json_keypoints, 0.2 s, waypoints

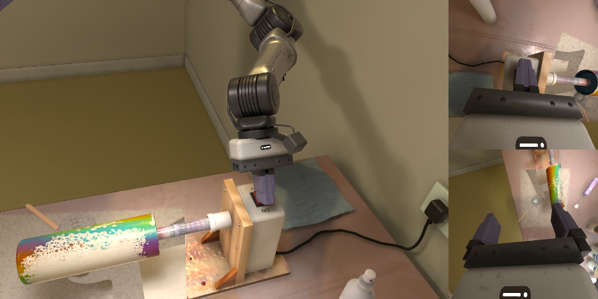R 497 -145 470, 13 56 -82, 99 -7 10, 94. L 718 230 207, 60 -1 -80, -1 -100 1, 0. Camera 1103 3 674, -72 27 -64, 30 95 6
{"right": {"points": [481.6, -211.7, 568.4, 440.3, -140.9, 463.8, 553.4, -149.3, 475.6]}, "left": {"points": [646.1, 230.9, 303.8, 717.5, 219.7, 207.5, 717.7, 239.7, 207.4]}}

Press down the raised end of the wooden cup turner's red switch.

{"right": {"points": [480.9, -211.8, 568.0, 439.5, -141.0, 463.5, 552.6, -149.4, 475.2]}, "left": {"points": [645.3, 232.1, 299.1, 715.7, 220.6, 202.1, 716.0, 240.7, 202.0]}}
